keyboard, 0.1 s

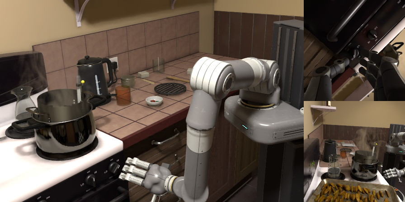R -111 730 1119, -79 12 60, -46 -76 -45, 30, tips 0 -27 175, 30 26 178, 0 26 178, -30 25 178. Base. Camera 1575, -2 37 93, 100 5 0

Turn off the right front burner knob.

> a9 w10 x6 thumb 0 1 -1 index 0 0 -1 middle 0 0 -1 ring 0 0 -1
